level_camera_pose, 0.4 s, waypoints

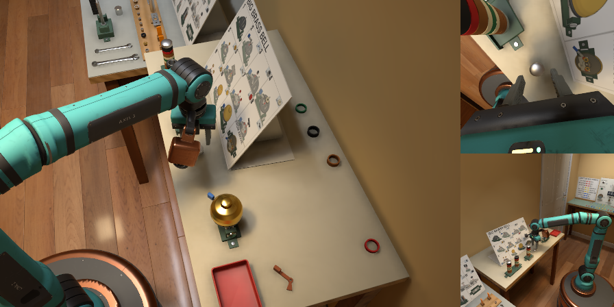R -94 898 692, 0 100 0, 100 0 -2, 53. Camera 959, 0 81 58, 100 0 0
R476724423500600500600500498053

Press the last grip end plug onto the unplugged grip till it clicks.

R476733423
